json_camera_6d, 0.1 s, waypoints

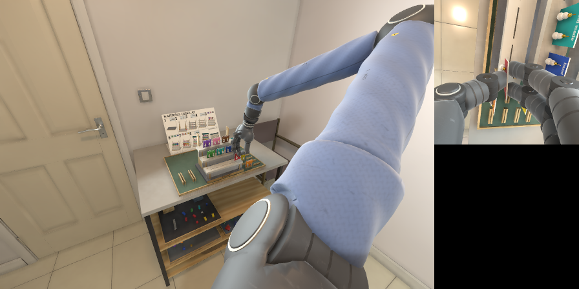R 122 44 949, -18 78 60, -53 -59 61, 0, tips 0 -9 176, 15 9 178, -15 9 177. Base. Head -62 28. Camera 654, 0 -88 -48
{"arm": {"position": [0.122, 0.044, 0.949], "rotation": [-0.830, 0.204, -0.519, -0.527, -0.594, 0.608], "gripper": 0.000, "thumb": [0.000, -0.009, 0.176], "index": [0.015, 0.009, 0.178], "middle": [-0.015, 0.009, 0.177]}, "base": [0.000, 0.000, 0.000], "head": [-1.083, 0.495]}

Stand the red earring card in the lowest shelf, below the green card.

{"arm": {"position": [0.057, 0.062, 0.920], "rotation": [-0.817, 0.240, -0.525, -0.550, -0.600, 0.581], "gripper": 0.000, "thumb": [0.000, 0.017, 0.160], "index": [0.015, -0.013, 0.167], "middle": [-0.015, -0.011, 0.168]}, "base": [0.000, 0.000, 0.001], "head": [-1.065, 0.502]}
